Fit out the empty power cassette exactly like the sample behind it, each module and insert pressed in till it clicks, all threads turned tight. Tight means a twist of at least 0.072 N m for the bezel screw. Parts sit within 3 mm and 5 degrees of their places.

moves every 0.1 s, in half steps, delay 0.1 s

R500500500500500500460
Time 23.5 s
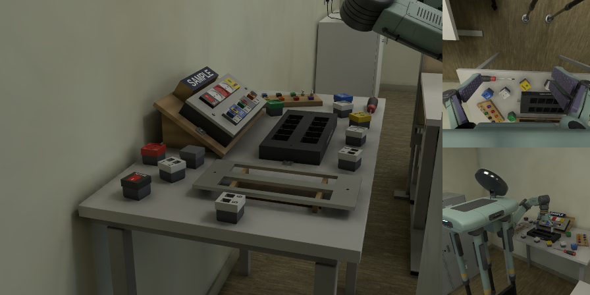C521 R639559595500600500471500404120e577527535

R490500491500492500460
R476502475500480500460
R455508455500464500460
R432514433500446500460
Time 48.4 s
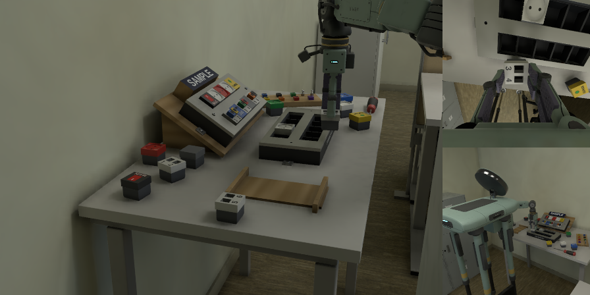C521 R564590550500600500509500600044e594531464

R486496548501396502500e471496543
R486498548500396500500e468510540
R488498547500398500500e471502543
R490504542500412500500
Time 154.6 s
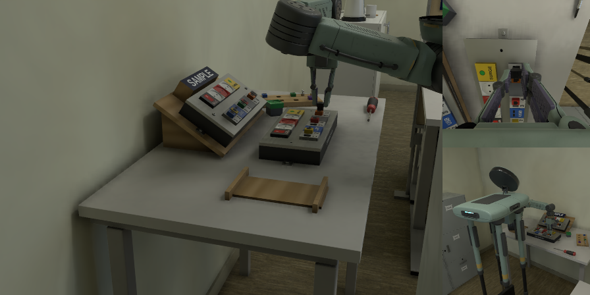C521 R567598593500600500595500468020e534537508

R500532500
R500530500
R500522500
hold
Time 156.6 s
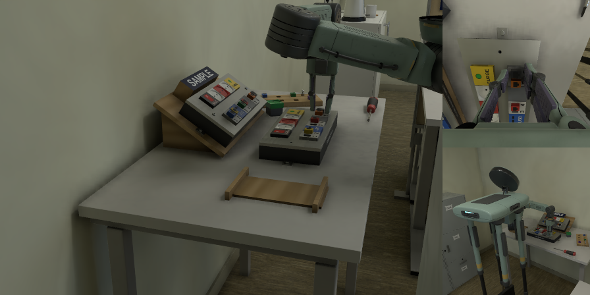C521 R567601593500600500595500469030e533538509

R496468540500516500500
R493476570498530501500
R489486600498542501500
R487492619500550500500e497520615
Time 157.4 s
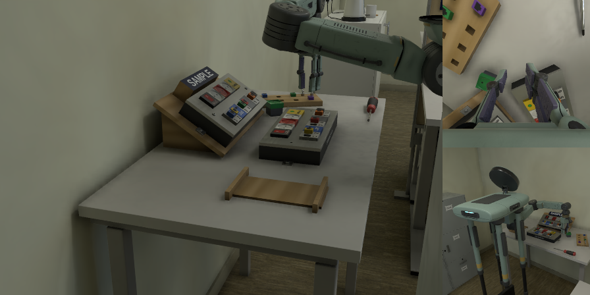C521 R563594630501600499565499424036e534540542

R486512632502554501500
R485516628502554501500
R487520617502550501500
R489524608502546501500
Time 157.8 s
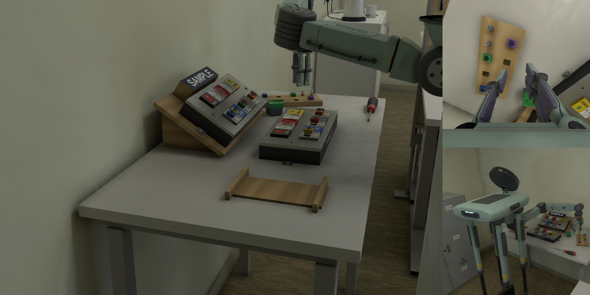C521 R560597657501600499530498405036e543544566

R491528579503534503500
R494528549505520503500
R496522524504510501500
R496512509
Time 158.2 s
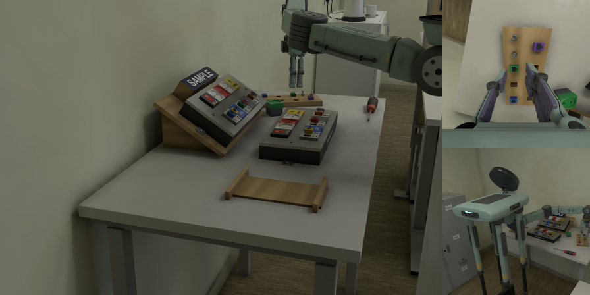C521 R559602672501600499509499400036e553548582

R499506502
hold
hold
hold
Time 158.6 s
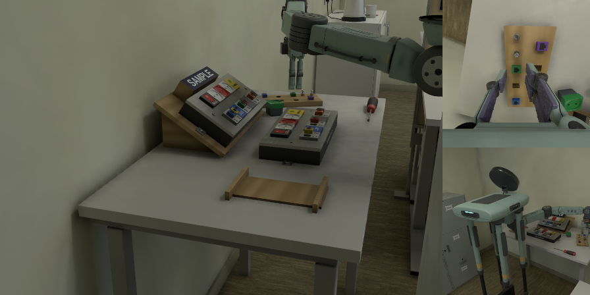C521 R559603672500600500508500400036e553549582

R500516500
R500530500500502500500
R499534498
R499526498500500500473
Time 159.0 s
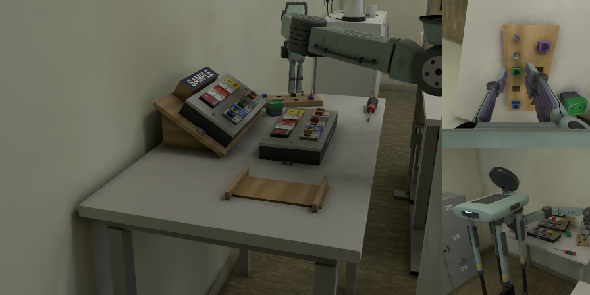C521 R559607672500600500508500400036e553551582

R500514500
R500506500500502500500
hold
hold
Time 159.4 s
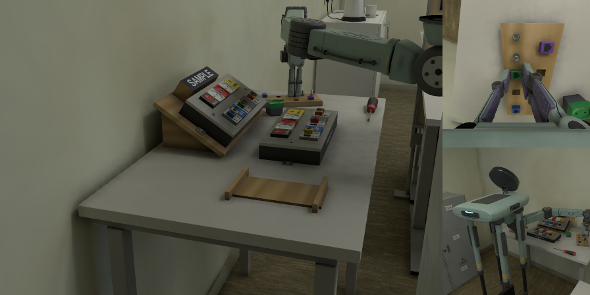C521 R559610672500600500507500400021e553552582

hold
hold
hold
R500478500
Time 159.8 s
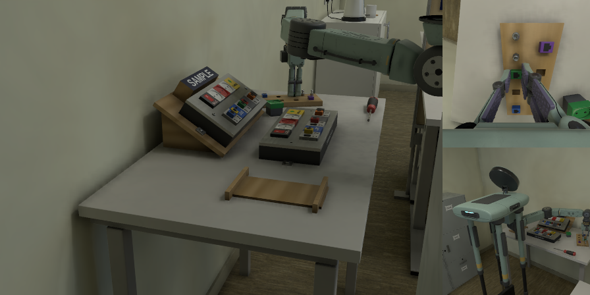C521 R559610672500600500507500400020e553552582

R499458496500498500500
R500448469500490500500
R500454438500480500500
R498458405500470500500
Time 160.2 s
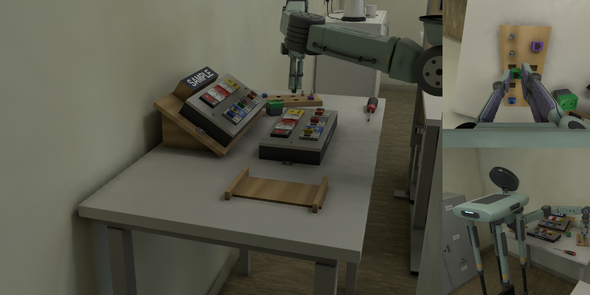C521 R559602668500600500512500401020e551549580

R497462383498464499500
R498468372498460499500
R499472368498458499500
R498476366498458499500
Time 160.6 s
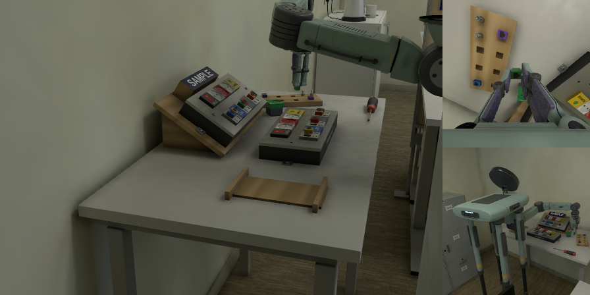C521 R558594644499600501537501407020e539543559

R498480366497458497500
R499484368497458497500e479492379
R498484366498458499500
R499488368498458499500
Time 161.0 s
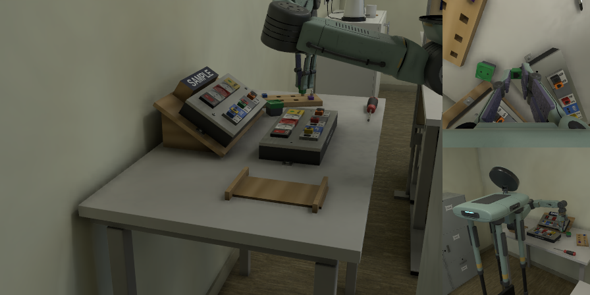C521 R558590615499600501563501423020e533539532

R498490366498458499500
R500494364498458499500
R499500368498458499500
R499506376498460499500
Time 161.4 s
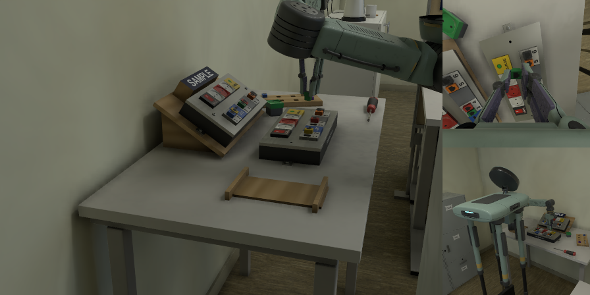C521 R558588587499600501584501445020e534537504

R499512393498466499500
R499518424499476498500
R500520452499484498500
R500520477
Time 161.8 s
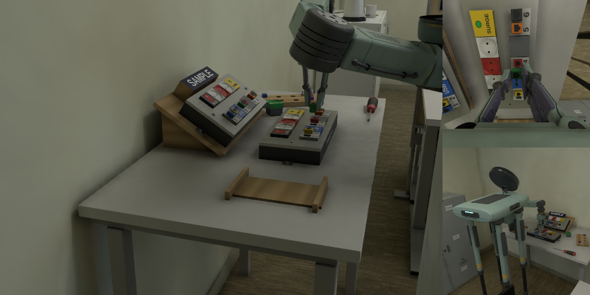C521 R557591568500600501593500464020e543539480

R499516490
R499510498
R500506500
R500504500
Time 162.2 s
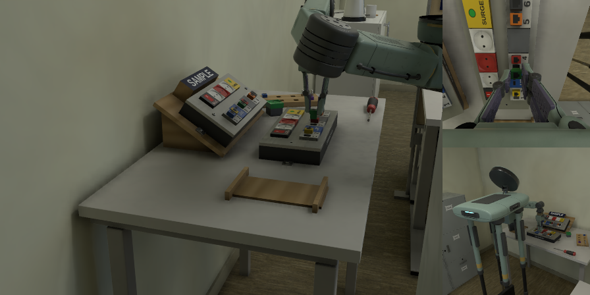C521 R557594566500600500594500466020e544541476

hold
hold
hold
R500510500
R502522499500502500500
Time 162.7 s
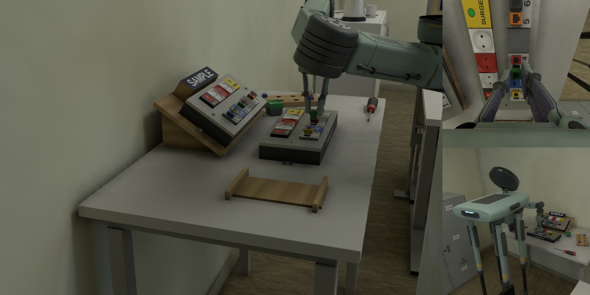C521 R557595566500600500594500466020e544541476

R500532500
R500534500500502500500
R500532500
R502526499
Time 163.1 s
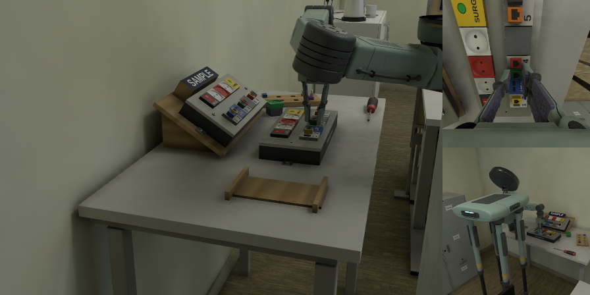C521 R557601566500600500594500465020e543544476

R502522499
hold
hold
R500508500
R500496500
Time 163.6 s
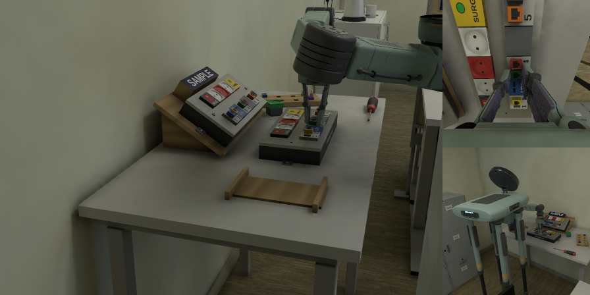C521 R557601566500600500594501465020e543544476

R502494499
hold
hold
R500496500500500500510
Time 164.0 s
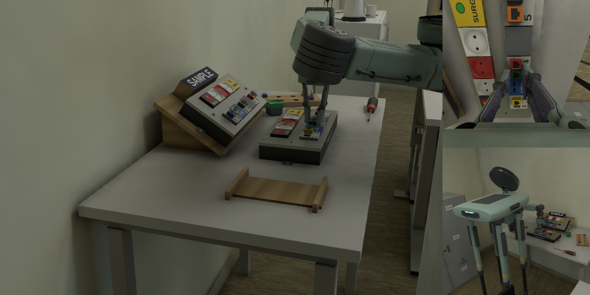C521 R557601566500600500594500465020e543544476

R500498500
R500500500
hold
hold
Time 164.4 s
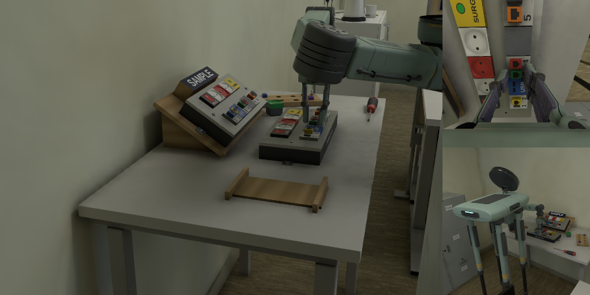C521 R557601566500600500594501465030e543544476

hold
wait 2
R499484502500500500506
R497468513500504500500
R492464541498514501500
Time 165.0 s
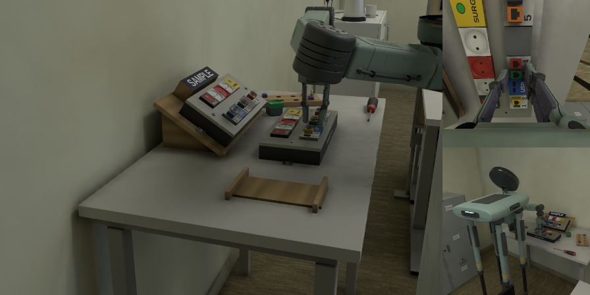C521 R557600566500600500594500465031e543544476

R484472572498524501500
R477480601500532500500
R472486617500536500500e459500620
R472492625500538500500e465508627
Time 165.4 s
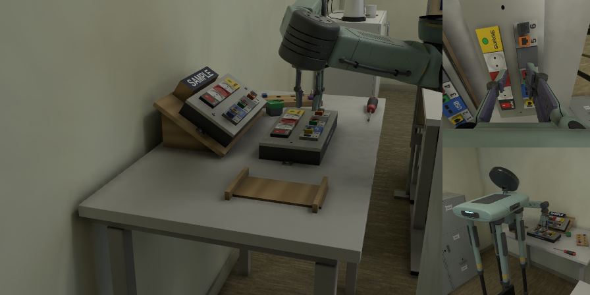C521 R554594580500600500587500451036e537540491

R471496627502540499500
R470498625502540499500
R470500625502540501500
R470504625502540501500
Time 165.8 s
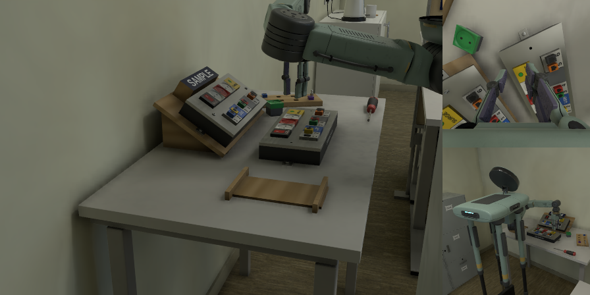C521 R548592606501600499570499428036e532541518

R471506627502542501500
R470508625502540501500
R471510627503540503500
R470514623503538503500
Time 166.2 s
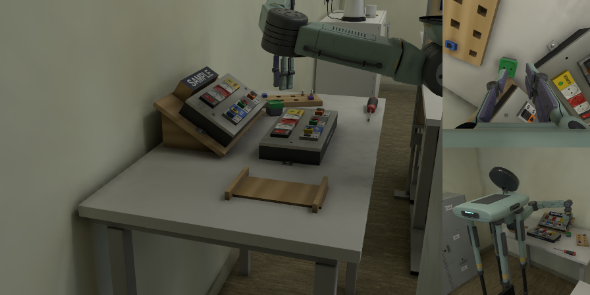C521 R542593633501600499545499411036e534543544

R469516622502538501500
R470524617502538501500
R476528605503534503500
R483532577503526503500
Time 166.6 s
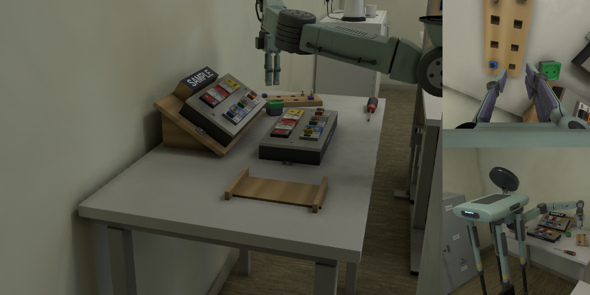C521 R536596659501600499519499402036e545547570

R487532547501516504500
R489526521
R494514508502502501500
R498508501
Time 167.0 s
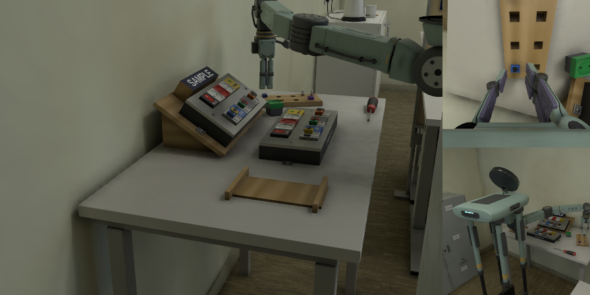C521 R534602670500600499506499400036e554550583

R500504500
hold
hold
hold
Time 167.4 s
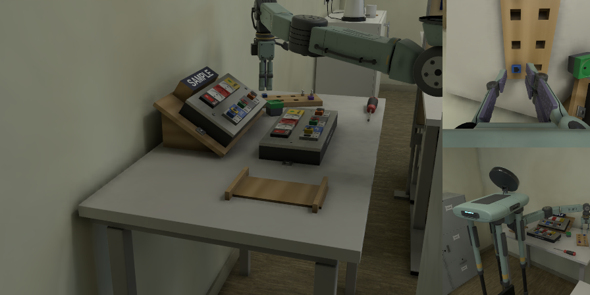C521 R533603670500600500506500400036e554551583

R500516500500496500500
R500530500500494500500
R500534500500494500500
R500524500500496500473
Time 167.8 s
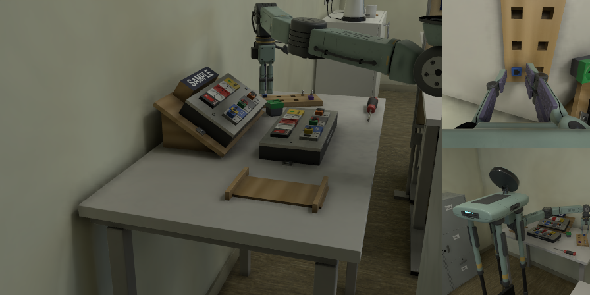C521 R534607670500600500508500400036e553552582

R500512500
R500506500500502500500
hold
hold
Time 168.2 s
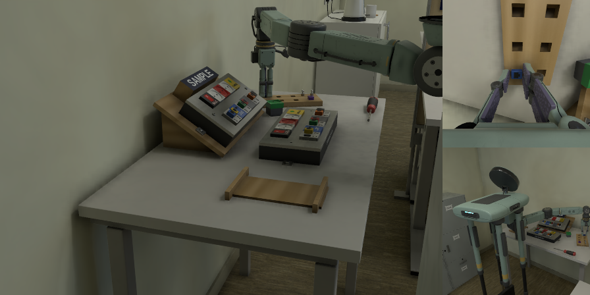C521 R534610670500600500509500400021e553554582

hold
hold
hold
R499478498
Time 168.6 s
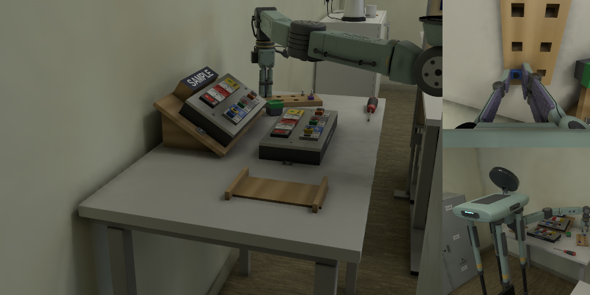C521 R534610670500600500509500400020e553554582

R500458494
R503448472500492500500
R508452444500484500500
R512458410500478500500
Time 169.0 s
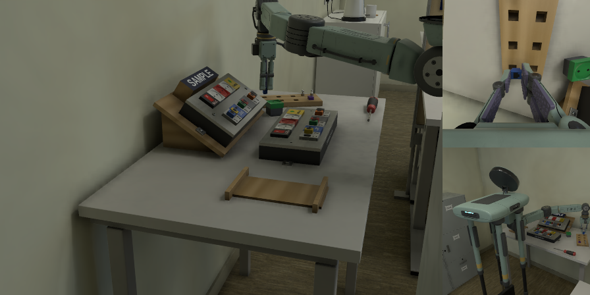C521 R534602667499600500512500401020e551550580

R514462387499472498500
R516468378499468496500
R516472372497466497500
R516476372498466499500
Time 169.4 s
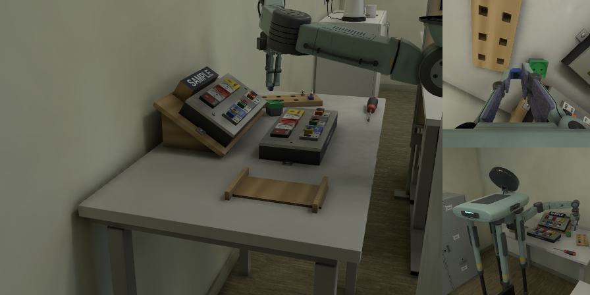C521 R537594643499600501532501405020e538545556

R516480372498466499500
R516482372497466497500e482494381
R516484372497466497500
R516486372498468499500
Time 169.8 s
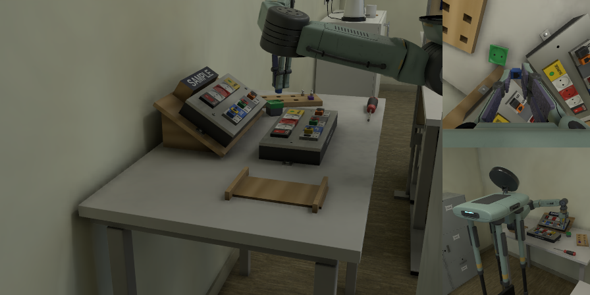C521 R540590617499600501554501416020e532541530

R516488372498468499500
R517488374499466498500
R517492374499466496500
R517496374498468499500
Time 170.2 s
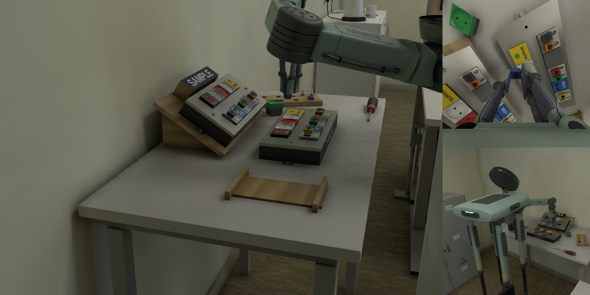C521 R544587590499600501573502432020e534540503

R517498374498468499500
R516502372498466499500
R515506374499466498500
R514514387499470498500
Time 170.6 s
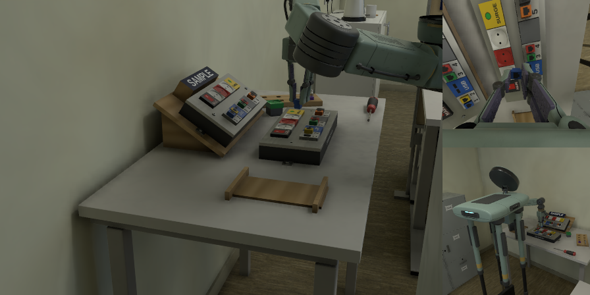C521 R547587563499600501587501451020e544540477

R512518404498474499500
R508522436498482499500
R504524460499490498500
R502520483
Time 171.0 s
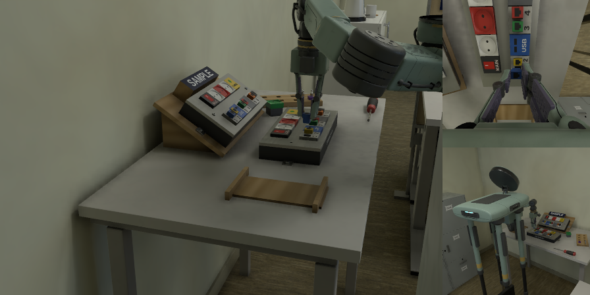C521 R550591545500600500594501466020e558545457

R502516493
R501510498
R500506500
R498502501
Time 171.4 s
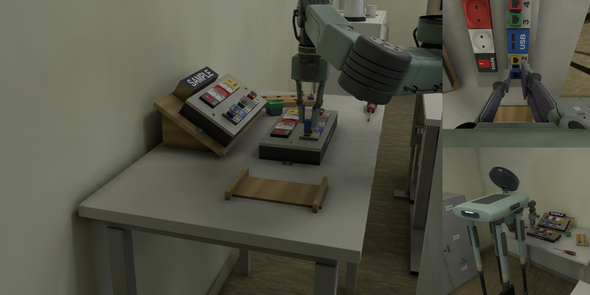C521 R550594544500600500594500466020e560547455

hold
hold
hold
R500512500
R500524500498502501500
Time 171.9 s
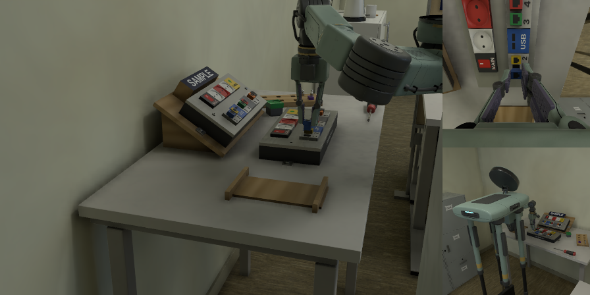C521 R550594544500600500594500466020e560548455

R499532498
R500534500
R500532500
R500530500
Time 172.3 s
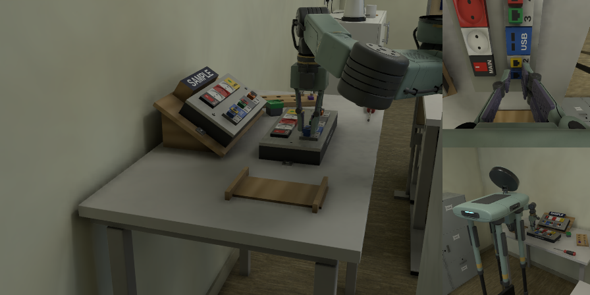C521 R550600544500600500594500466020e560550455

R500522500
R499520498500500500500
hold
hold
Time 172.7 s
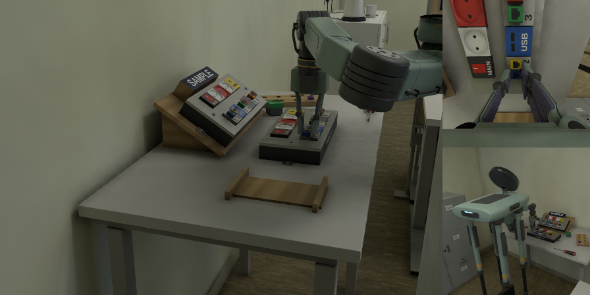C521 R550602544500600500594500465020e560551455

R500508500e498512499
R500496500e498502501
R499494498e500500500
Re501496502
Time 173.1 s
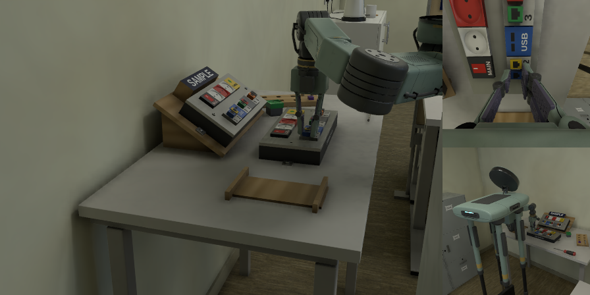C521 R550602544500600500594500465020e560552455

hold
hold
R499496498500500500510
R499498498
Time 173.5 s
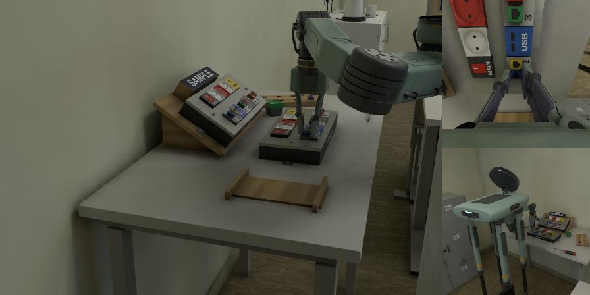C521 R550602544500600500594500465020e560552455

R500500500
hold
hold
hold
